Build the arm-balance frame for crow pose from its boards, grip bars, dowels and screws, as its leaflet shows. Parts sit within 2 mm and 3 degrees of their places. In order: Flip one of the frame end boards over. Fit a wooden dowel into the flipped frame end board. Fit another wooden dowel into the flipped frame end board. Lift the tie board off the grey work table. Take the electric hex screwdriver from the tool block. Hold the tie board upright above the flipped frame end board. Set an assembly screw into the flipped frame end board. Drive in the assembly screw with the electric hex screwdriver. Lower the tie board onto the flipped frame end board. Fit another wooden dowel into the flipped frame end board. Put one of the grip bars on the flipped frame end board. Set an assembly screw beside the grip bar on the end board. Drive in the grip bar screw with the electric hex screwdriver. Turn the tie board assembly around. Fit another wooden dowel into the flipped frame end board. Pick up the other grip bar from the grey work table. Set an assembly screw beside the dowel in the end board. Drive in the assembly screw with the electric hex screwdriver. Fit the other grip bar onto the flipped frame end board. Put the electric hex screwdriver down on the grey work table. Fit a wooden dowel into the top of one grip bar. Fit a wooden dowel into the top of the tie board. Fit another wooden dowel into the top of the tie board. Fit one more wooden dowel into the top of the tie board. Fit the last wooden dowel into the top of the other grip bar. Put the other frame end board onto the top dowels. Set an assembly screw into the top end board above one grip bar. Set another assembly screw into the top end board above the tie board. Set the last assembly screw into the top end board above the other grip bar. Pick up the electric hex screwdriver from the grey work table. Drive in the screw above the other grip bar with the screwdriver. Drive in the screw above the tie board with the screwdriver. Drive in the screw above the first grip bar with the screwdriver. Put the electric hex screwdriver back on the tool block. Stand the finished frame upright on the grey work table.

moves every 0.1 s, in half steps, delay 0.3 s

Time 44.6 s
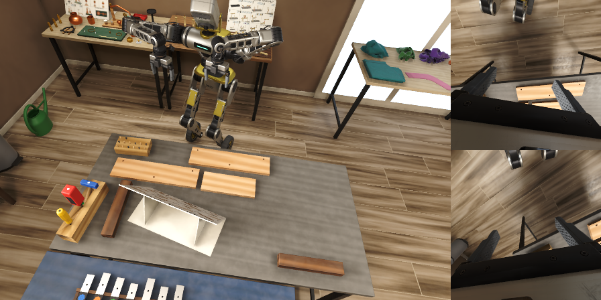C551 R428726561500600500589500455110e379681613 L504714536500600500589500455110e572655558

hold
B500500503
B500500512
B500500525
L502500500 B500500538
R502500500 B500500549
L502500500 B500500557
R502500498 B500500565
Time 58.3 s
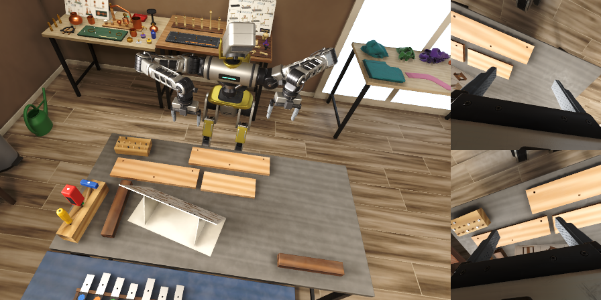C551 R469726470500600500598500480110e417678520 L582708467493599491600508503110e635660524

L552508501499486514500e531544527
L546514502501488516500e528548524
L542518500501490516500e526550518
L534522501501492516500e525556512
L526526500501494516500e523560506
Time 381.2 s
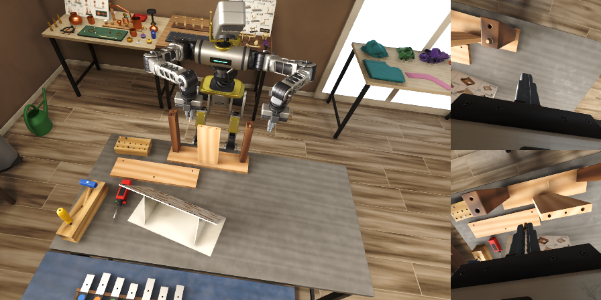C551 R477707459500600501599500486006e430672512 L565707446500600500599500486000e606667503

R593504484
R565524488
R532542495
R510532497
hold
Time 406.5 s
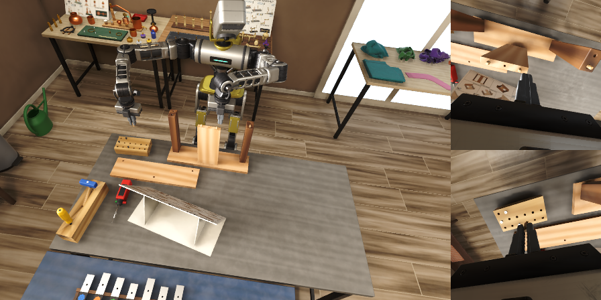C551 R400744483500600500599500487006e386689553 L509707455500600500599500487000e569662492

R579438487
R581438487
R581438487
R579438487
R579438487e542460456
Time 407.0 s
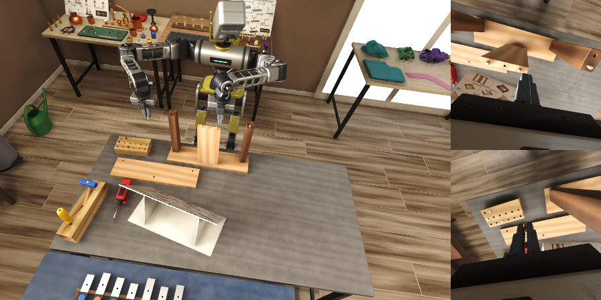C551 R422726479500600500599500487006e391682543 L509707455500600500599500487000e569661493

R579440487e545460460
R571450490e545468462
R547488492e528488475
R524522496
R508524499
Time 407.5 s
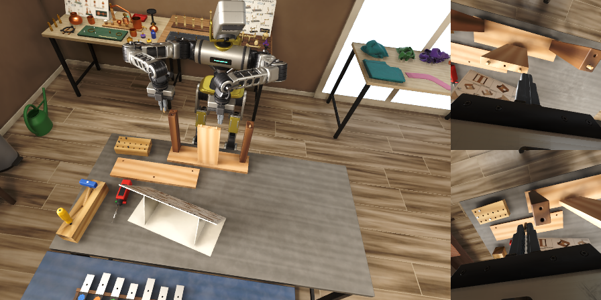C551 R444709476500600500599500487006e402673531 L509707455500600500599500487000e569661493

R502510500
hold
hold
hold
R500506498
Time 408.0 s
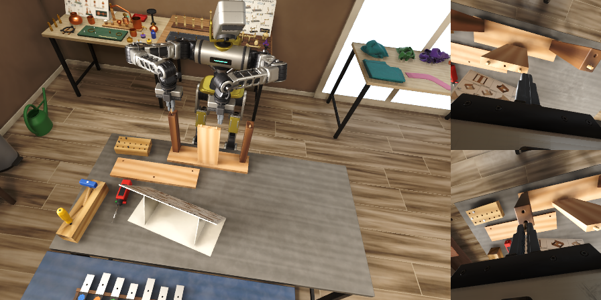C551 R451710475500600500599500487006e406672528 L509707455500600500599500487000e569661493

R500514496
R500522496
R498526498
R498518500
hold
hold
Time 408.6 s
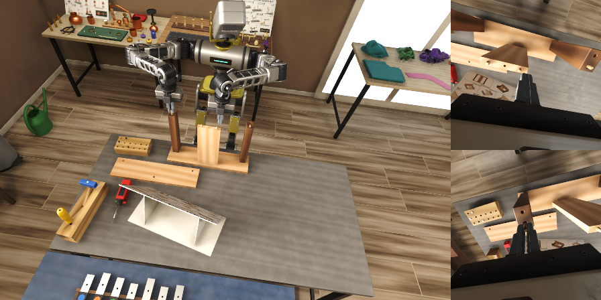C551 R451713474500600500599500487006e406674527 L509707454500600500599500487000e569661493

R500516500
R500520500
R500520500
hold
hold
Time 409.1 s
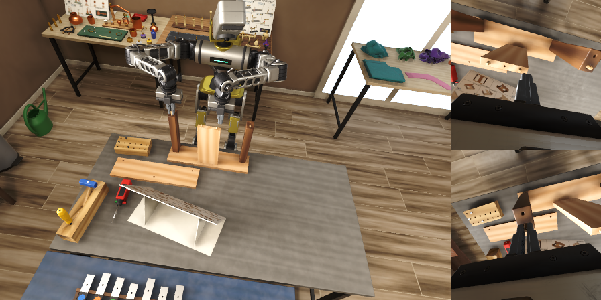C551 R451714474500600500599500487006e405674527 L509707455500600500599500487000e569661493

hold
R500512500502500500510
hold
hold
hold
R500494500
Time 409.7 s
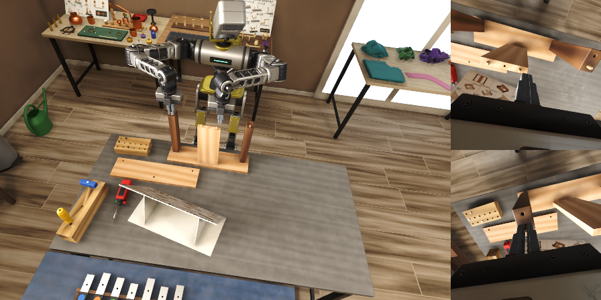C551 R451715474500600500599500487006e405675527 L509707455500600500599500487000e569661493

R498478500
R500462500498500500500
R500472500
R500490500
hold
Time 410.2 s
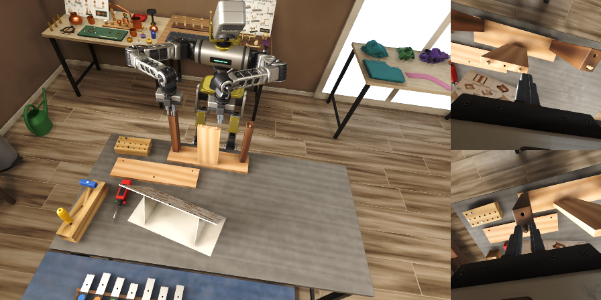C551 R451715474500600500599500487016e405675527 L509707454500600500599500487000e569661493

hold
R502500500500500500484
hold
hold
hold
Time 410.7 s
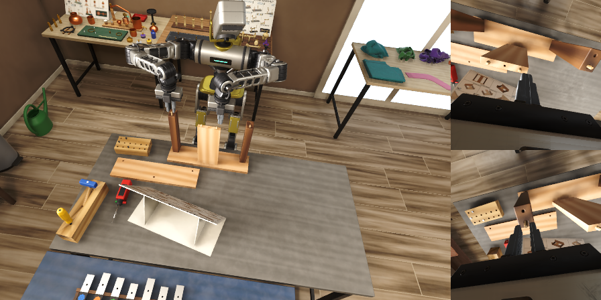C551 R451711474500600500599500487016e405673527 L509707455500600500599500487000e569661493

R500502500
R500512500
R500524500
R500530500
R500542500
R500550500
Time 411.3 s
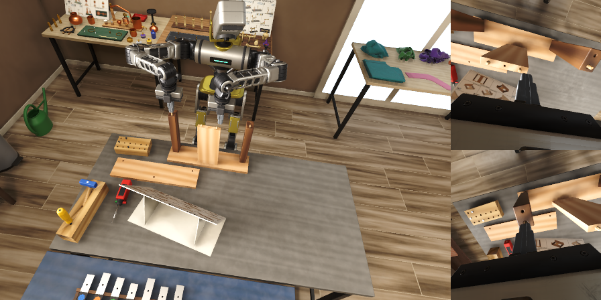C551 R451712474500600499599500487000e405674527 L509707455500600500599500487000e569661493

R500554500
R500552500
hold
hold
R500544500
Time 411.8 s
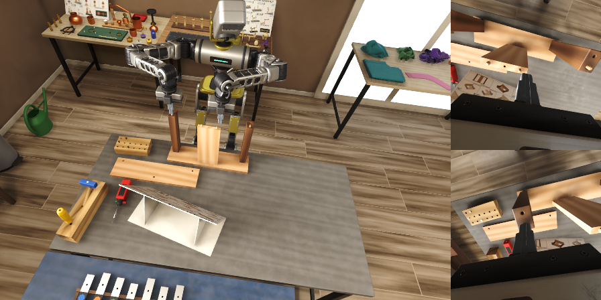C551 R451714474500600497599500486000e405675528 L509707455500600500599500487000e569661492

R500528500e500502500
R500514500
R498512502
R498510502
hold
hold
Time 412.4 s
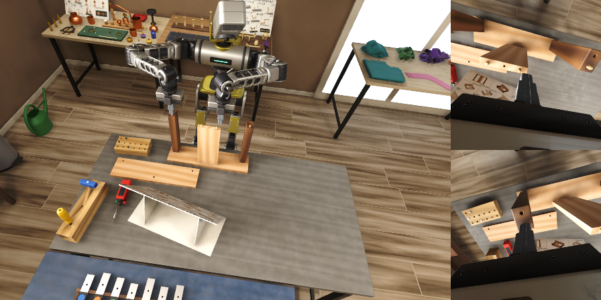C551 R451715474500600499599500487000e405674527 L509707455500600500599500487000e569662493

R498476500
R498444500
R502452500
R502482500
hold
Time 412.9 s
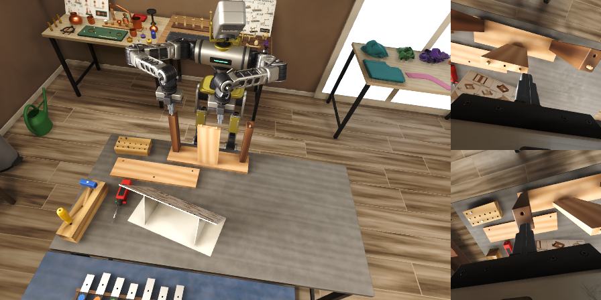C551 R451713474500600500599500486000e405674528 L509707455500600500599500487000e569661493

hold
hold
B507500500
B519500500
B533500500
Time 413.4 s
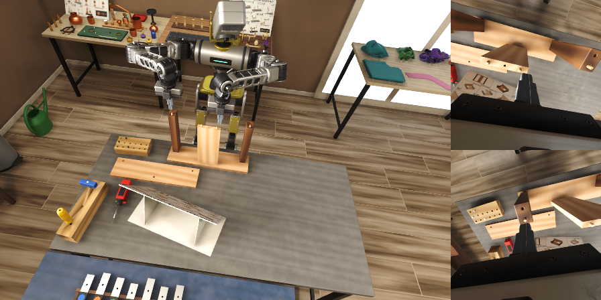C551 R451706474500600500599500487000e407671527 L509707454500600500599500487000e569661493

B544500500
B553500500
B559500500
B562500500
B561500500
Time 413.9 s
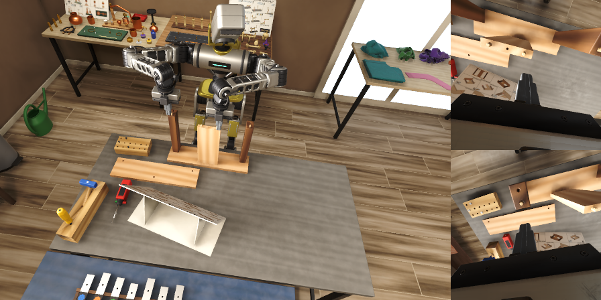C551 R449706462500600499599500487000e404671515 L507707442500600500599500487000e567661480

B557500500
B550500500
B541500500
B530500500
B516500500
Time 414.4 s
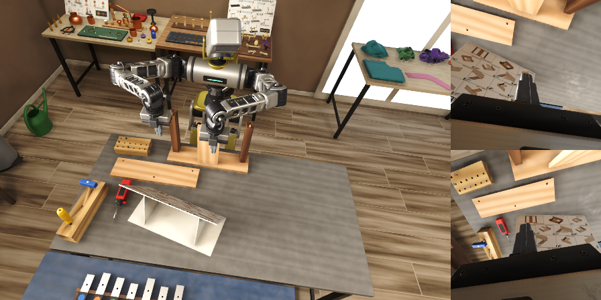C551 R444707429500600500599500487000e399671482 L501707409500600500599500487000e562661448

R500498504
hold
hold
hold
hold
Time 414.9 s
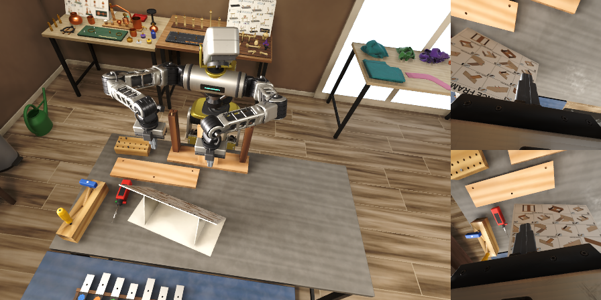C551 R442707415500600500599500487000e397671469 L499707396500600500599500487000e559662434

hold
hold
R469530513502500500500 L494542519504500500500
R438558524504500500500 L487584539506500499500
R426570529506500499500 L484602548506500499500
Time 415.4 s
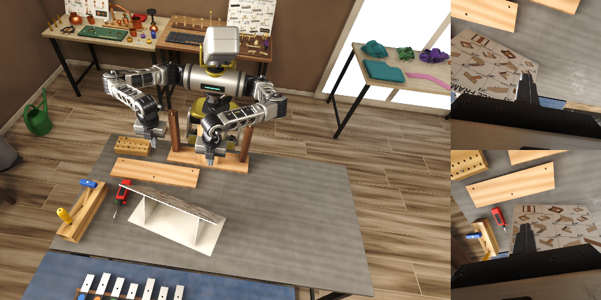C551 R442707416500600500599500487000e397671469 L499707396500600500599500487000e559661434

R428568528506500499500 L486600547506500499500e509534489
R430568528 L488598547508500499500e501534490
R426568529504500500500 L486598545508500499500e495540488
R426568529506500499500 L486598545508500499500e493544489
R428568528506500499500 L488598545508500499500e489548489
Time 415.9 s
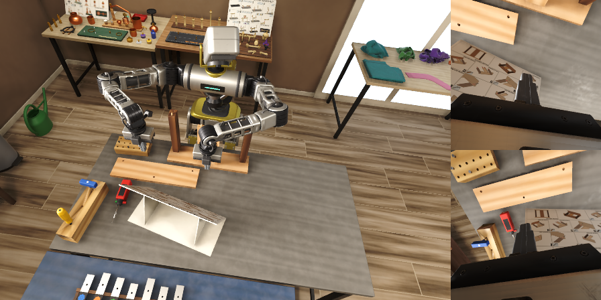C551 R425722422500600503599500486000e387679478 L496730407501600505599500487000e562669432

R430568528506500499500 L486598545506500499500e487548491
R428568528 L486598547506500499500e479550492
R426568529504500500500 L486598547508500499500e475552494
R428568528506500499500 L486598545508500499500e476554496
R428568528506500499500 L489596535e478556500
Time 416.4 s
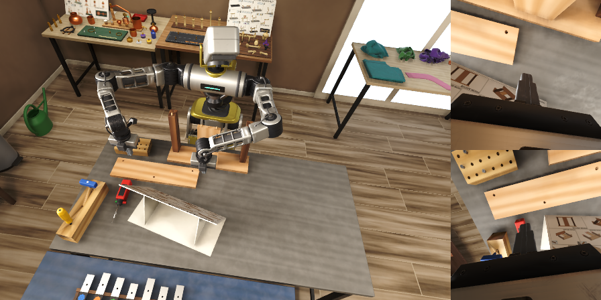C551 R406741430501600508599500487000e378688491 L492757419502599512599500487000e559681429

R428568528504500500500 L494588525502500500500e480550502
R428568528504500500500 L497554514502500500500
R430566528504500500500
R428568530504500500500
R430568526504500502500
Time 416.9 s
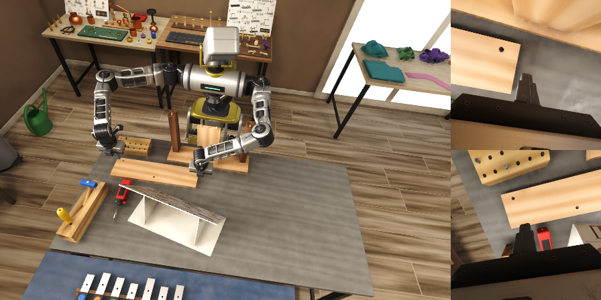C551 R386760438502599513599500487000e375693501 L489782429503599517599499487000e553696428

R446572521504500502500
R463570515
R481544508
hold
hold
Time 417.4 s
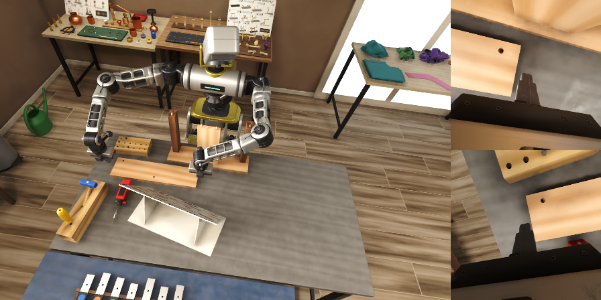C551 R368779445502598517599500487000e374698503 L489782429503599517599499487000e552697428

hold
hold
R504514500 L496516500500500502500
R508530501 L492532501
R506538499502500498500 L494540501
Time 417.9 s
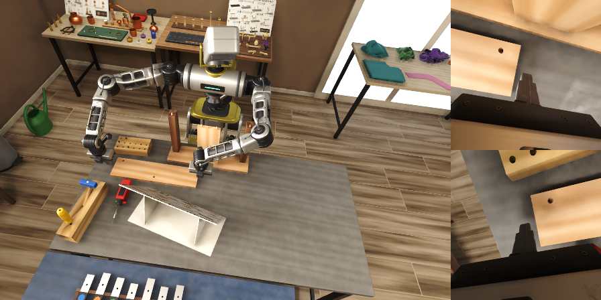C551 R367783446502599517599500487000e375700502 L489782429503599517599499487000e552697428

R504534500e506508481 L496536500
R510522499500500500500 L490522501
R516506497 L484506501
R516500499 L484500501
R514500499 L486500503
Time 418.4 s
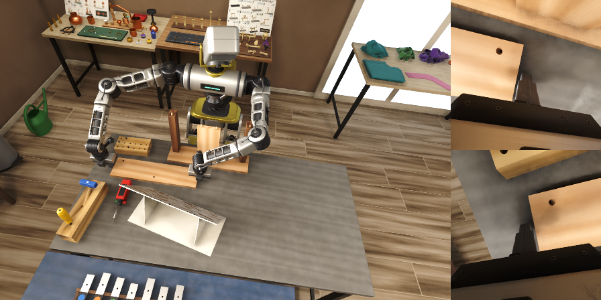C551 R368790446503598518599500487000e376702499 L488791430502598517599500487000e550702429

L488500503
R514496497 L488496503
R514482497 L488482503
R514460495 L488460503
R514432495 L488430501e505456493
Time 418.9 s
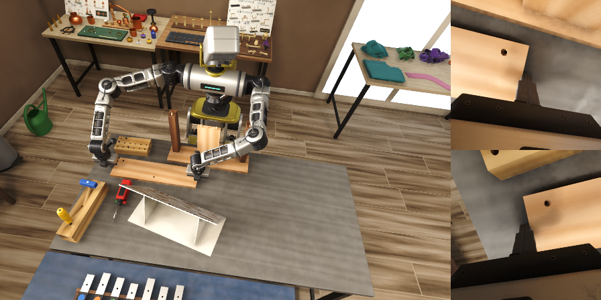C551 R370791446501598518599501486000e376702499 L486791430503598517599499487000e548703429

R512416495 L486416503
R512442495 L486438503
R514476497
L488492503502500504500
hold
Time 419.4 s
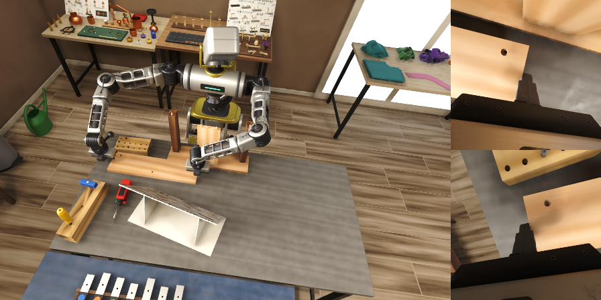C551 R370777446501598518599502486000e374698503 L486777430504599516599499487000e549696428

hold
hold
hold
R522452498 L497450506
R530406501 L505404510
R534386503 L509384511e536430503
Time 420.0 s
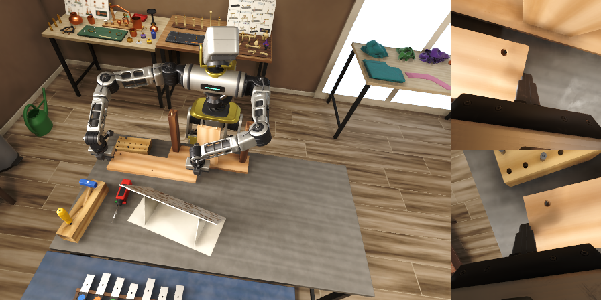C551 R370776446501598518599502486000e374698504 L486777430504598517599498487000e550694428

R535390505e496470520 L509386511e518458502
R532390503 L507386509e531438509
R534388503 L509388511
R535388505 L509386511
R535390507 L509388511
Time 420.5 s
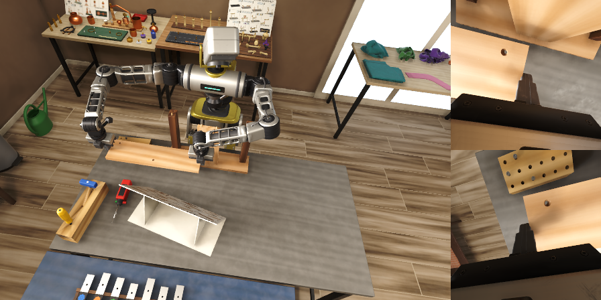C551 R375752448501598518599502486000e373692509 L490753431504598517599498486000e557683428

R537390507 L509388511
R539394507e503470490 L513392513e524450520
R543408508e506454495 L518406517e528456522
R549424512e508444503 L524422518e532466521
R562438517e508448505 L536438523
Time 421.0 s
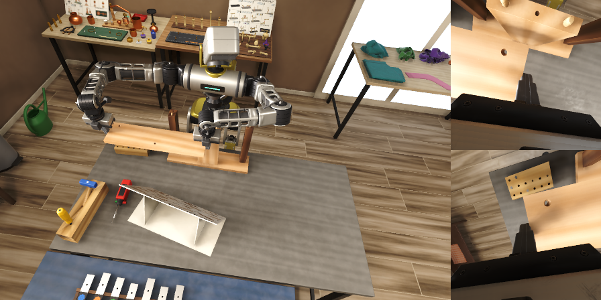C551 R381724450501598518599502486000e373687510 L496724433504598517599498487000e565668432

R576448521e507458509 L551448528
R591464530e505474508 L567464532
R603478535498500496500e504484502 L577478535
R610488537e506482497 L586488539
R614492536 L588492540
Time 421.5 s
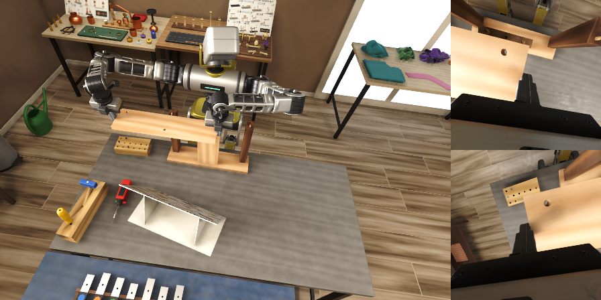C551 R394707455501598518599502486000e374675511 L510707438504598517599498486000e577660438

R616496540 L590494542503502506500
R616496540499500494500 L590496542
R614496538 L588498540
R610500537 L586498539500500504500
R587516529 L561514531
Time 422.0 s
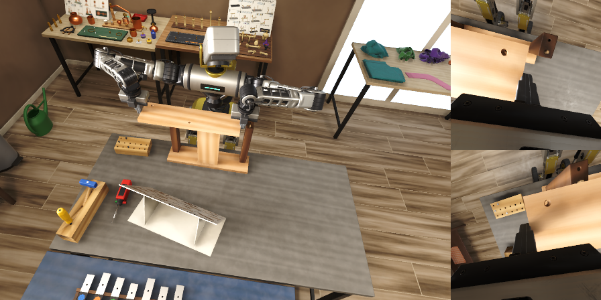C551 R421705465500598518599502486000e376670510 L536706448504598517599499486000e602664450

R556534517e511486483 L530536519
R529532506 L505532508
R518514498 L492512503
R514500499
L488498503
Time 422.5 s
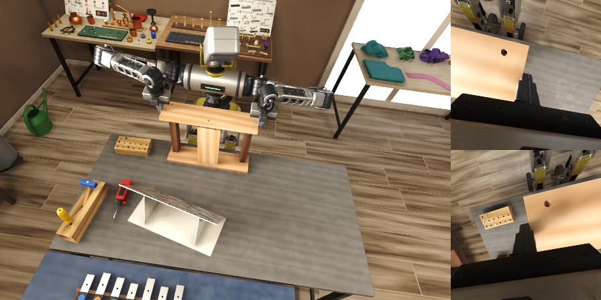C551 R440711473500598518599503486000e380663503 L555711455504598517599499486000e619675466

hold
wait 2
R512500497497502494500 L488504499499500506500
R512506497496502496500 L486510499
R512508497 L488510499499500506500
R514506497 L488508501
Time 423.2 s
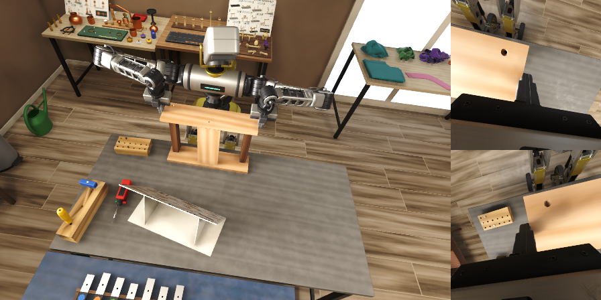C551 R440712473500598518599502486000e380663503 L556712455504598517599498485000e620677467

R512506497 L488508501
R512506497 L486508503
R512506497 L488506501
R512508495 L488510501
R512508495
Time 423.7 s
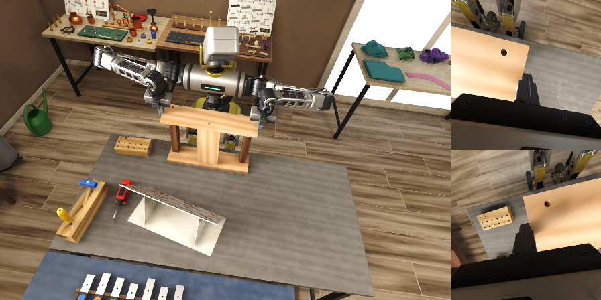C551 R440714473500599517599503485000e380664503 L555715455504599516599499485000e620678467

hold
hold
R498506498 L500508498
R488502499 L512502497
R486480499 L514480497
R500456500498500498500 L500456500498500500500
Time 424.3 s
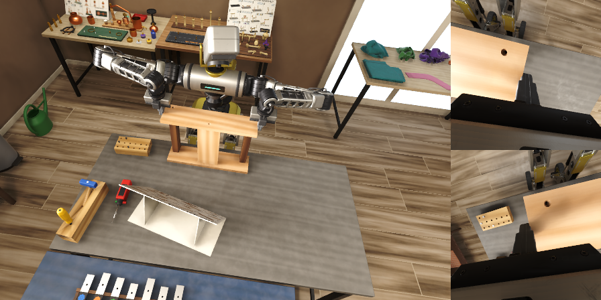C551 R440715473500599517599502485000e379664503 L555715455503599516599499485000e620678467

R535466491490500501500 L464466501490500501500e480462478
R567490480484500503500e537444461 L428488500484500501500
R582500475480500502500e548438452 L414500502480500502500
R578504477480500502500 L418504503480500504500
R549510488 L448508503
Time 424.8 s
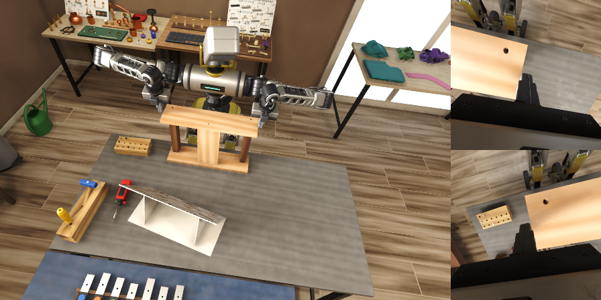C551 R441709472502599513599500485000e380663504 L554710455501599513599501485000e620675467

R518514494496500498500 L482514500496500502500
R502516498 L498518500
R500518500 L500518500
R500524500500500500500 L500524500
R500528500 L500528500
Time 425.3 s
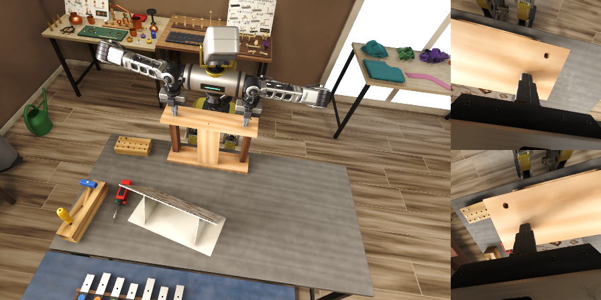C551 R456711467500600501599500485000e389652494 L538711455500600500599500485000e609666457

R500532500 L500534500
R500536500 L500538500
R500536500
L500538500
hold
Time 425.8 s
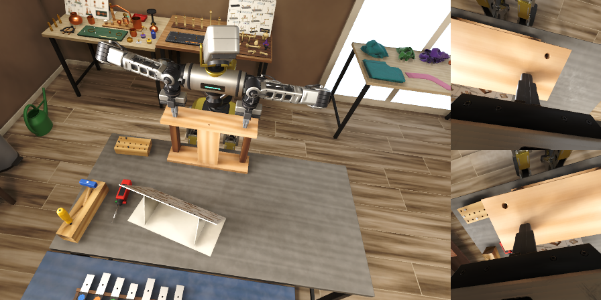C551 R456712467500600499599500485000e389653493 L538713455499600499599500485000e610667457

R500534500 L500534500
R500522500 L500524500
R500510500 L500512500
R500508500 L500510502
hold
hold
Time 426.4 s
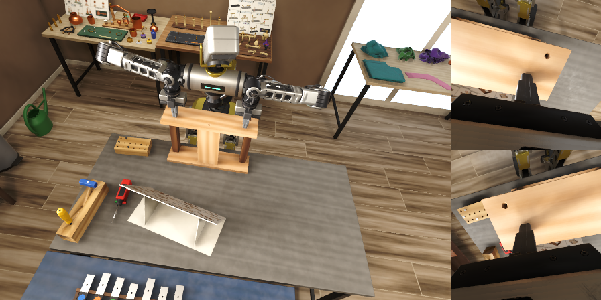C551 R456712467500600500599500485000e389653493 L538713455500600500599500485000e610667457

R500472500 L500492500
R500442500e506478518 L500472500
R500452502 L500454500
R500484502 L500450502
L500468500
hold
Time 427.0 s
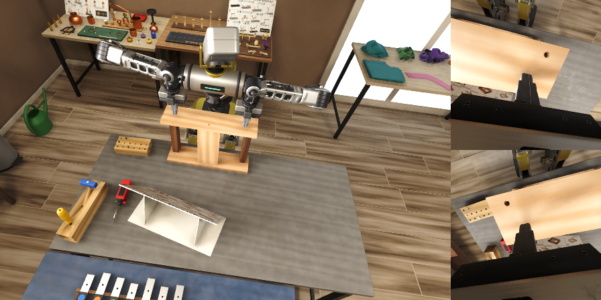C551 R456706467500600500599500485000e390651495 L538710455500600500599500485000e609666457

L500500500
hold
hold
hold
R500502500
hold
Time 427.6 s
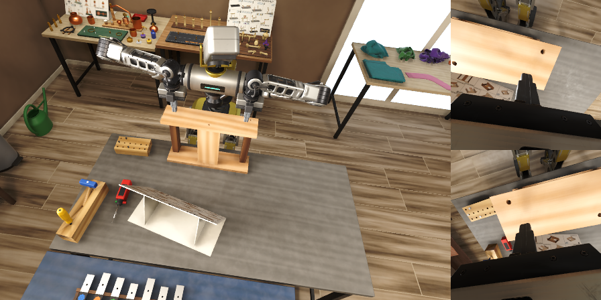C551 R456704467500600500599500485000e390650496 L538702455500600500599500485000e608663457

hold
R500502500 B499500500
B493500501
B482500503
R500500502 B469500505
B457500507
B448500508
B442499509
